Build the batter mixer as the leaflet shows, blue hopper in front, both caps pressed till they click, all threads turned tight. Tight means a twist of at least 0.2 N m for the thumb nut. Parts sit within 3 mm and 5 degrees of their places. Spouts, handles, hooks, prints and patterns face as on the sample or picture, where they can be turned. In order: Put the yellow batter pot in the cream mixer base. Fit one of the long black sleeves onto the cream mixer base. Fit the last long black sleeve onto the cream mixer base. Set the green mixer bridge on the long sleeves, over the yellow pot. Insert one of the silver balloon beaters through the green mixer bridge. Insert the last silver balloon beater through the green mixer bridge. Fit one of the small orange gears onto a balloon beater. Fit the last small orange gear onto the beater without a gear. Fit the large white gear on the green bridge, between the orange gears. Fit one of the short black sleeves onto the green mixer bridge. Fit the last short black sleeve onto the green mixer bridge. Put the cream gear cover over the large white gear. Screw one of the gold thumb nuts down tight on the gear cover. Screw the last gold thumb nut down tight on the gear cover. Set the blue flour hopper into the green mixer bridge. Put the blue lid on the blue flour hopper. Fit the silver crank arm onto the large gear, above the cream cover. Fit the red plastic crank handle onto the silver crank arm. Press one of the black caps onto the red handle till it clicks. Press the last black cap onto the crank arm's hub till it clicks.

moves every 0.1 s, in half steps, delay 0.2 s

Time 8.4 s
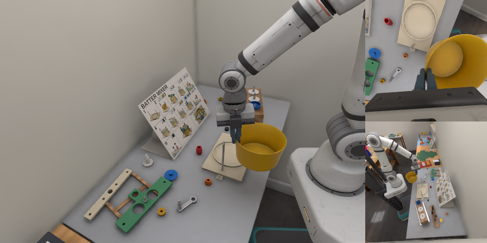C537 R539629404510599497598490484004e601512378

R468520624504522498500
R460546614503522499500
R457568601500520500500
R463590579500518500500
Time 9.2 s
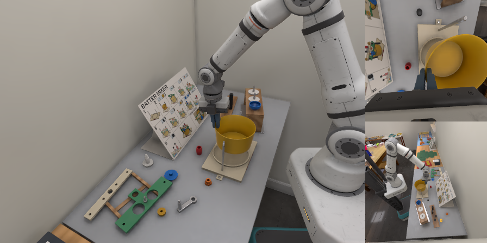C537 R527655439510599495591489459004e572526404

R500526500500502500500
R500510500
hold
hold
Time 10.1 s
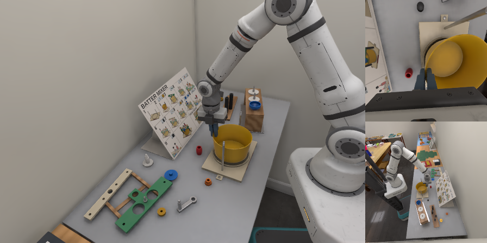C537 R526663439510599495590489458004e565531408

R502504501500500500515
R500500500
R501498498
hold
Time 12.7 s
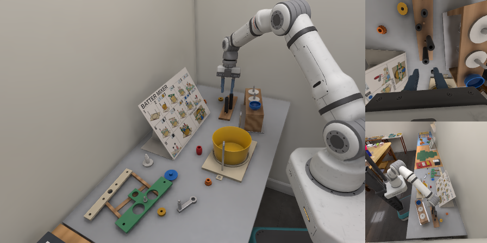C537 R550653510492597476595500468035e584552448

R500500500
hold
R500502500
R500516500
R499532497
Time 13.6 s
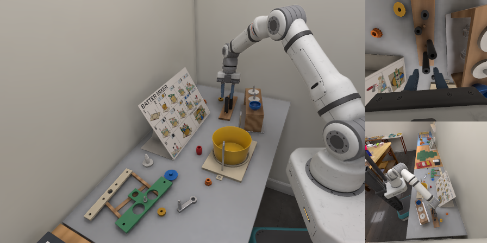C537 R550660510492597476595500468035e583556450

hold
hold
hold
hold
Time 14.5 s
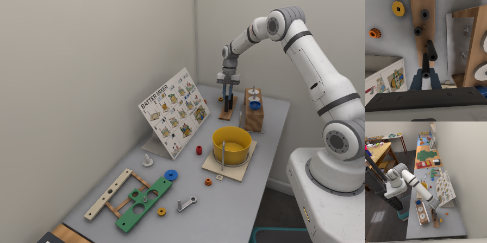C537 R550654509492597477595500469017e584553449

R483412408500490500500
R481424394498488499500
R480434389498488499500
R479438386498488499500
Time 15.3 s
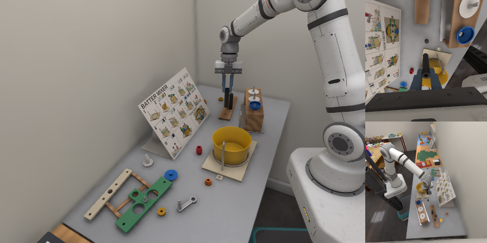C537 R542626467496597477599500484017e588523413

R478458378497488501500
R477460375497488501500
R476466374497488501500
R476474374500488500500
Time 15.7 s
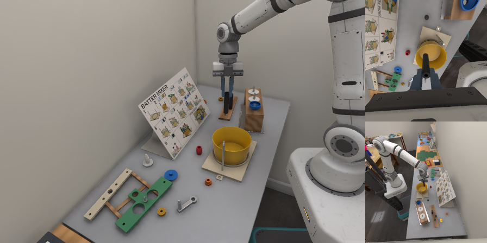C537 R537616438499597476600500494017e594516395

R476486374500488500500
R478498380497490501500
R484520411497494501500
R490536447
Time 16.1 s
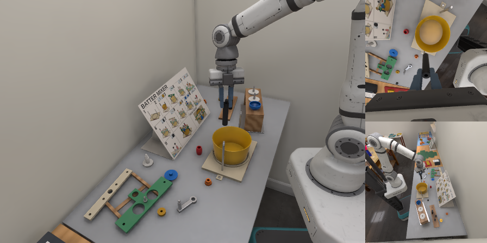C537 R532614412500597476600500502017e600513383

R494536477
R497524493500498500500
hold
R499502502
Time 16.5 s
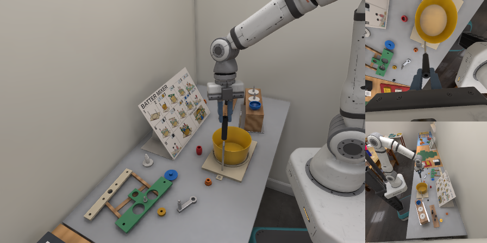C537 R532620408501597475600500503017e598513382

hold
hold
R500500500
R500504500
R500508500
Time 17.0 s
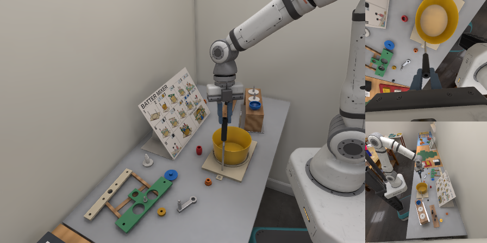C537 R531621408501597476600500503017e598513383

R500510500
R500510500
R500510500
R498510499499500497500
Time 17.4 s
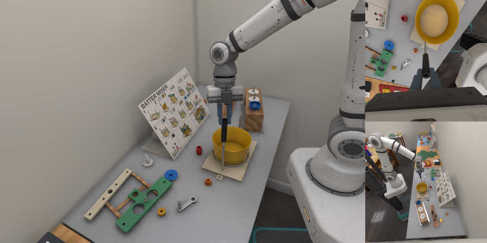C537 R531622408501597476600500503017e597513383

R497510498
R496512499499500497500
R494510501499500497500
R494510501499500497500
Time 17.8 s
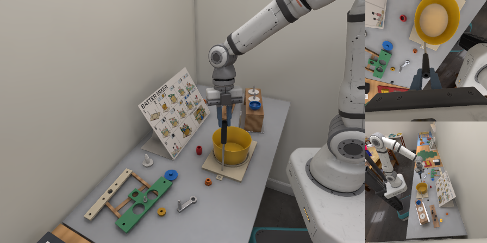C537 R531625408503597475600498503017e594514384

R496510499
R496510499
R497510501
R497508501
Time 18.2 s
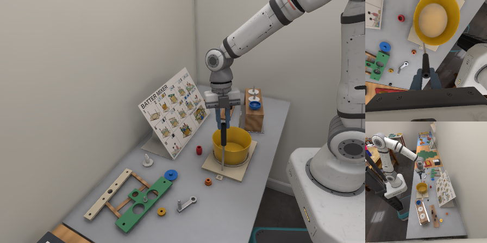C537 R531627408505597475600495503017e592515386

hold
hold
R500508500500500507500
R504518501500500510500
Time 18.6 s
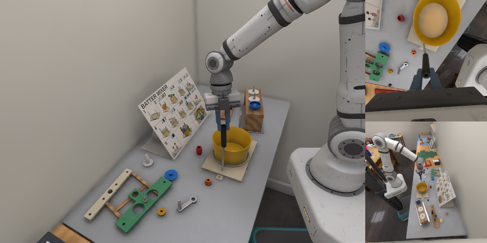C537 R531628408505597475600495503017e591515386

R504536501
R503552499499500504500
R500566500
R500568500
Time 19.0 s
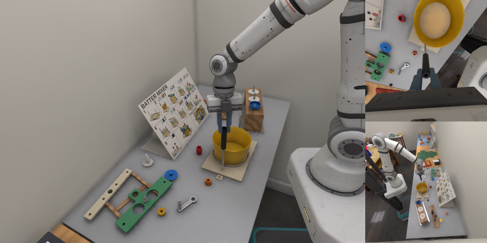C537 R531635408501597475600500503017e589516388

R500570500
R500570500
R500568500
R500564500
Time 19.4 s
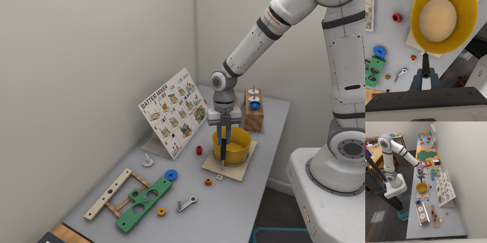C537 R531651408500597475600501503017e579520394

R500548500
R500532500
R501514498
R501506498500500500514
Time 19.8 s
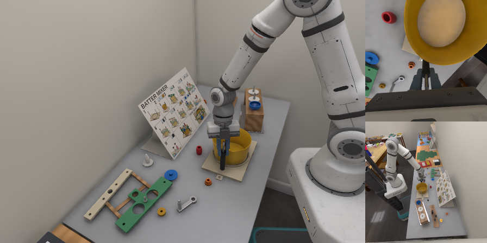C537 R531661408500597475600501503017e571525398

R500500500
R500498500
hold
hold
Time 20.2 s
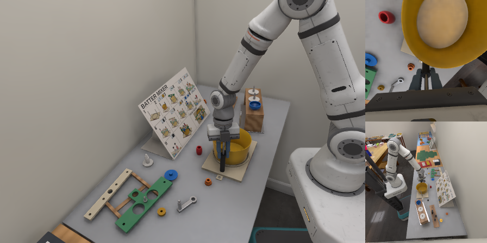C537 R531662408500597475600501503029e571525399

hold
hold
hold
R501470503
R502438511500498500500
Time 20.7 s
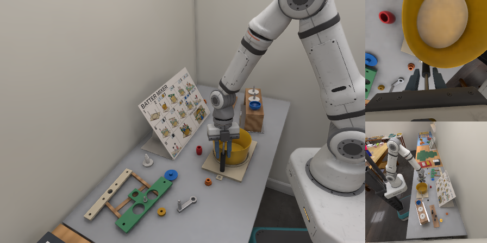C537 R531662408500597475600501503031e571525399

R511424547500496500500
R521428585500494500500
R526442613500492500500
R528458624500490500500
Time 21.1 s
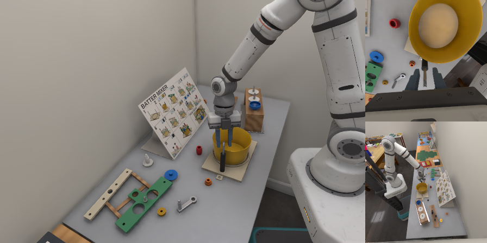C537 R533648417501597475600501506031e581520397

R529472630501488498500
R530480633501488498504
R532486634501488498500
R532490634500488500500
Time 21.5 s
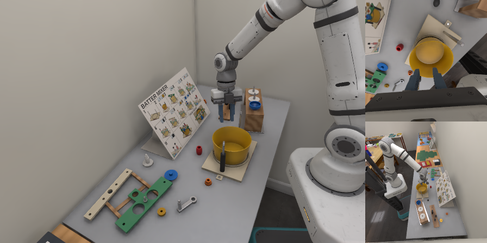C537 R541640448503597475599501515031e584522407

R532496634500488500500
R532500634501488498500
R532506634501486498500
R530510635501486498500
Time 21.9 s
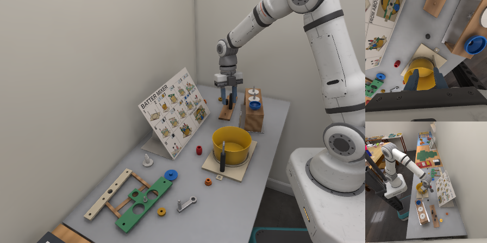C537 R548638476506597476597500523035e584529422

R530518635500488500500
R530524633502490501500
R529538627503490499500
R525550615501490498500
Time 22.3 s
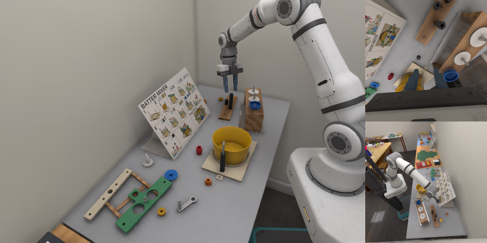C537 R554641501507597476595500530035e583543439

R517560580
R511560544502496501500
R503540517
hold
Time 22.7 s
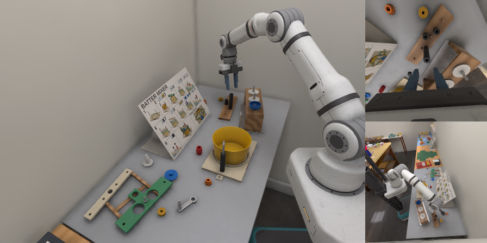C537 R558652518509597476594500535035e583559452

hold
hold
R498518499
R497536501
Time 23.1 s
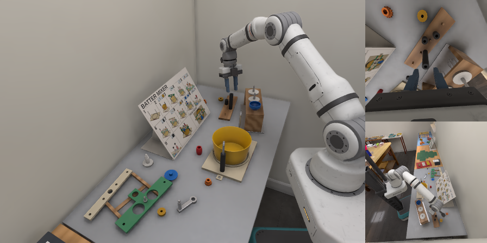C537 R558654519509597477594500535035e583560453

R498542499
R500532500500500500465
R501520498
R500508500
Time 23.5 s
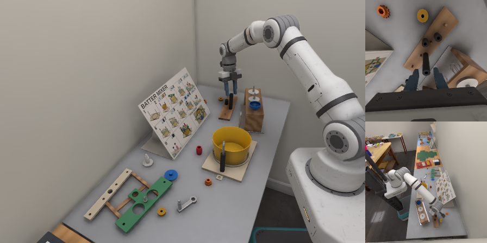C537 R558662519509597477594500535035e582563455

hold
hold
hold
hold
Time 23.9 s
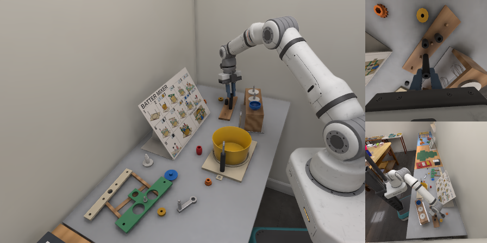C537 R558662519509597477594500535017e582564455

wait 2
R498468499
R498436492500504500500
R499410463500516500500
R498404428500528500500
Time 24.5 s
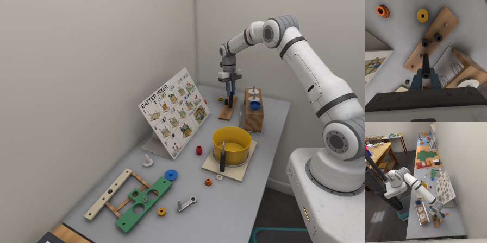C537 R557654517508597477594500533017e583560453

R497404406500534500500
R498410394500538500500
R499420390497542501500
R496424386497544501500
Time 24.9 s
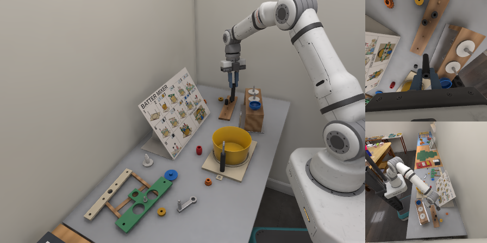C537 R557636500503597477599500512017e587539437

R494430382498544499500
R497434378498544499500
R498444377499540502500
R498458380499536502500
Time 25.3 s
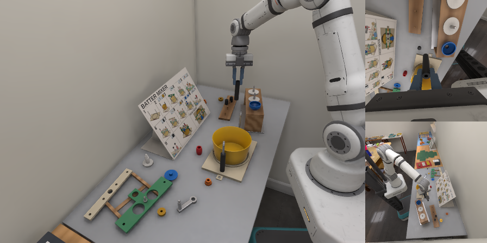C537 R556621475495597477598500480017e594523415

R498488404498526499500
R497516437498516499500
R498526472497508501500
R498520492499504502500
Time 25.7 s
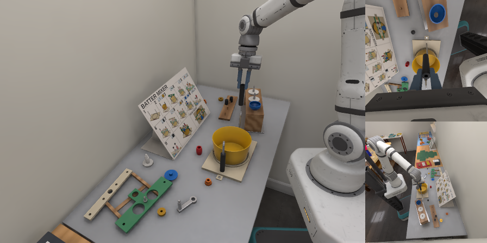C537 R556618455490597478592500461017e600515398

R501510498
hold
hold
hold
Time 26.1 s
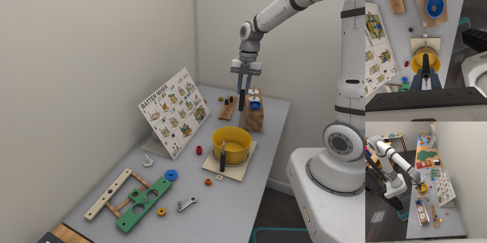C537 R556621454489597478591501459017e600516398

R502500501
R502506501
R500510500
R500510500
R500508500
R500510500499500497500
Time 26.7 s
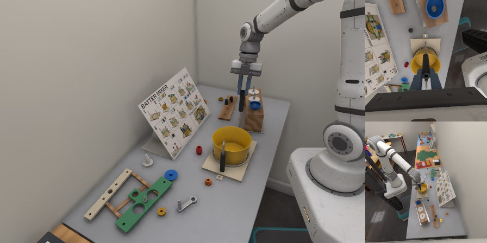C537 R556622454489597478591501459017e600516399

R497512501
R496510502498500496500
R496508502
R496510502499500497500
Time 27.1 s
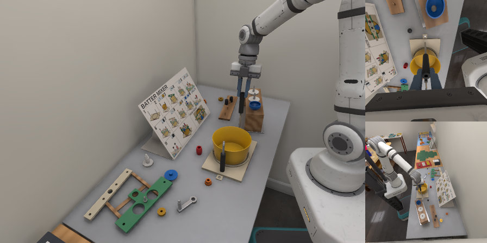C537 R555625454491597477591499459017e598517401

R494510501
R496512502
R496512502
R497510501
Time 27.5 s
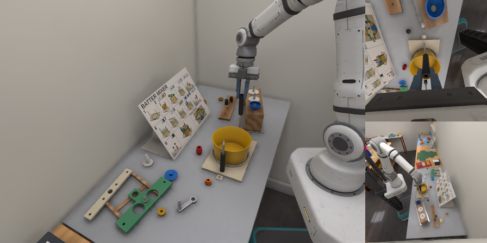C537 R555627454494597476591496459017e597517403

R497504501501500503500
hold
hold
R500508500503500507500
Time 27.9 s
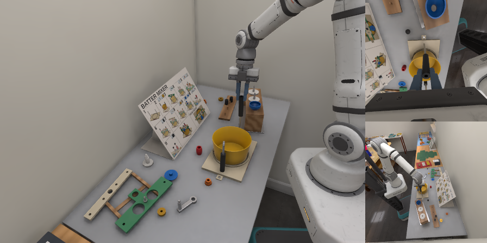C537 R555628454494597476591496459017e596518403

R504518498503500509500
R504536498
R501552498501500503500
R500566500
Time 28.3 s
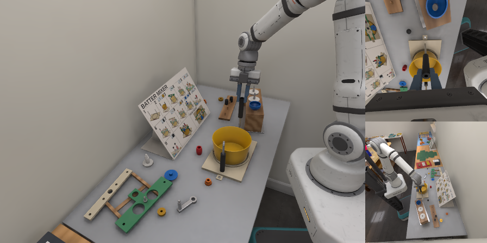C537 R556634454490597477591500459017e597518404

R500568500
R500570500
R500570500
R500568500
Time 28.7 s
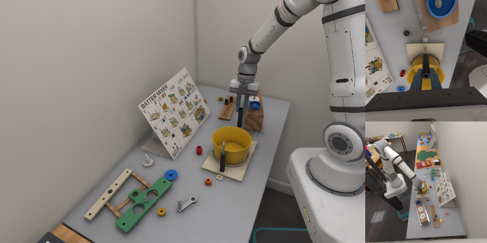C537 R556647454489597477591501459017e592522412

R500564500
R500550500
R500532500
R500514500
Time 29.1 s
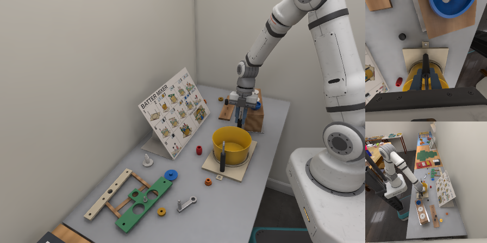C537 R556661454489597477591501459017e587528421

R500506500500500500513
R500500500
R500498500
hold
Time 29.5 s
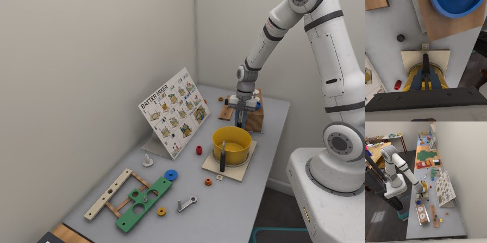C537 R556662454489597477591501459027e587529422

hold
hold
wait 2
R500472500
R496442495
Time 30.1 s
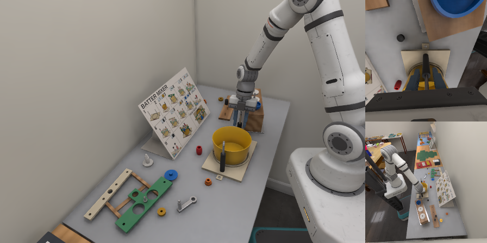C537 R556662454489597477591501459030e587529422

R481420472501502498500
R463416445504504498500
R446430424504504498500
R434452408504504498500
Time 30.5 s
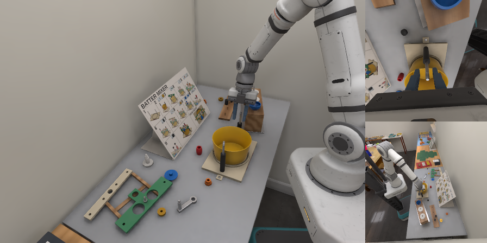C537 R552647449490597479591500458030e591521409

R425470404504504498500
R421480404504506498500
R417488406504506498500
R414494406504506498500
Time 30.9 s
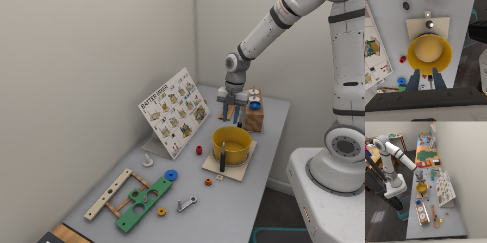C537 R536639429491598483589500455030e590517394

R410500409504506498500
R408504412506506499500
R406510415506506499500
R402514417504506498540
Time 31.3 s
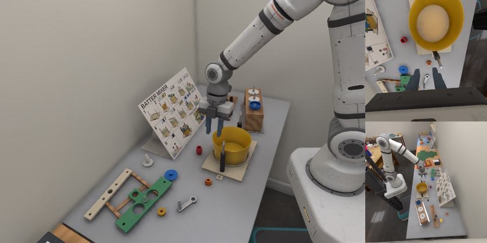C537 R518639409493599488587500451030e583517388

R399520421505506496540
R400524423505508496540
R398528427504508498540
R397532431504506498534
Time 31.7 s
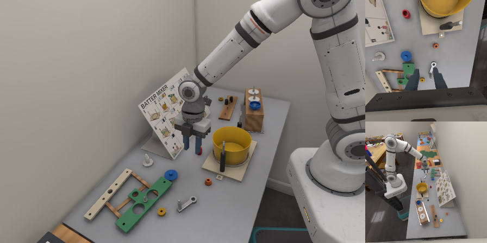C537 R497642392495600492585500447042e568523382

R395538434504506498500
R395544437504506498500
R396552443506504499500
R400560448504504498500
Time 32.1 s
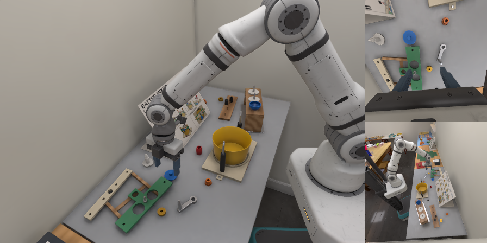C537 R475649378497600496582500443076e550534376

R409574456504504498500
R422584465504506498500
R450582477
R475568490
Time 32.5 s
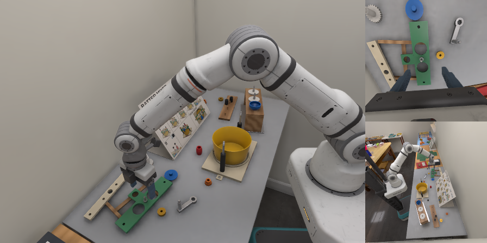C537 R456663368500600499580500440076e533553370

R493538500
R499514502
hold
hold
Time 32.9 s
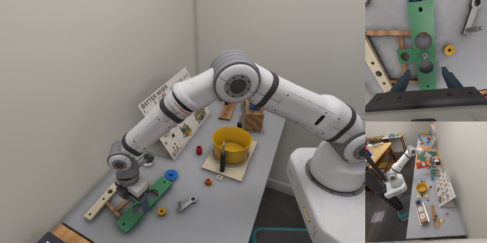C537 R453672367499600499580500440076e528560370

R499520502
R501538503
R502544501
R500536500501500498460
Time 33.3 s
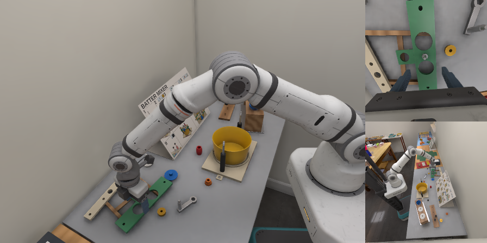C537 R453676367499600499580500440076e527562370

R500522500500500500460
R500510500500500500460
hold
R501498498500500500460
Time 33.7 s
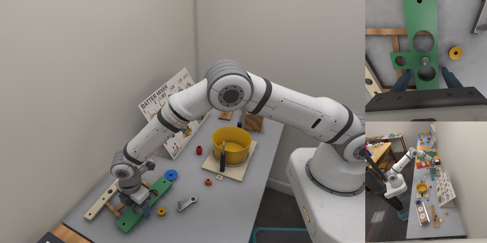C537 R453682367500600500580500440062e525565370

R501498498500500500460
R500498500500500500490
R500498500500500500490
R500498500500500500490
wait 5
R502496501
hold
hold
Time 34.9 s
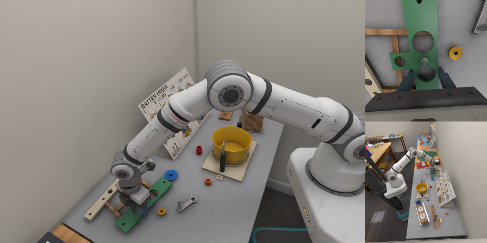C537 R453682367500600500580500440057e525565370

hold
R506470502500492500500
R515438506500482500500
R545416516500460500500
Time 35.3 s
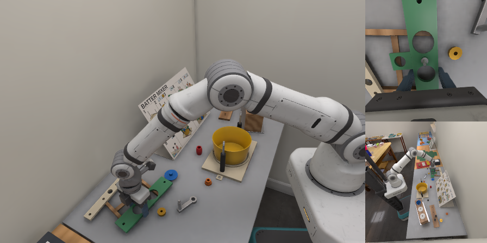C537 R453681367500600499580500440057e526564370

R574412527500438500500
R593418538501424498500
R601426543501418498500
R599438547501414498500
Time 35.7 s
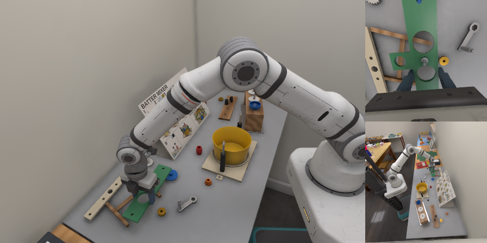C537 R467663372499600499598500479057e539545373

R595444549501412498500
R594450550501412498500
R590454553501414498500
R586458555501414498500
